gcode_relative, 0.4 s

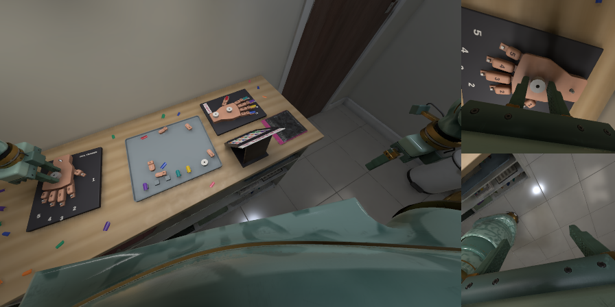R 236 -523 132, 0 0 -100, 0 -100 0, 110. L 454 544 48, 0 1 -100, 98 18 0, 34. Base. Camera 134 -14 548, 48 -10 -87, -21 -98 0

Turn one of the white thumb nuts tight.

T2 G91 G1 X-0.5 Y-0.3 Z0.4 A-0.3 B-0.4 C51.4 S33.8
